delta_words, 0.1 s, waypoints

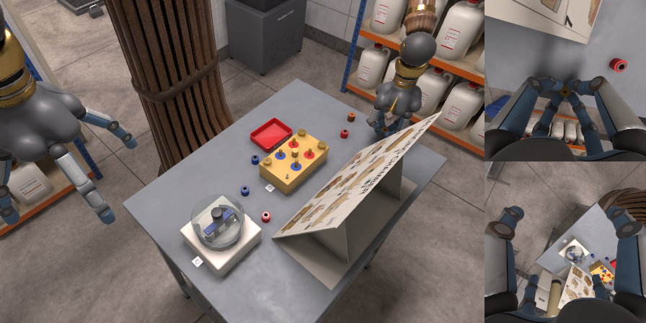R -309 444 340, 0 100 0, 72 0 69, 195, tips 0 -110 179, 109 0 179, 0 109 179, -109 0 179. L 418 771 741, 0 100 0, -97 0 -24, 19, tips 0 20 178, 20 1 178, 0 -19 178, -18 0 178. Base. Camera 816, -4 78 63, 100 5 0

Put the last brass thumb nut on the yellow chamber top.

R right 0t500500500i500500500m500500500r500500500 L left 5 up 25 near 4 ccw 6 close 14t500493496i489500495m500511494r512500494 B500500500
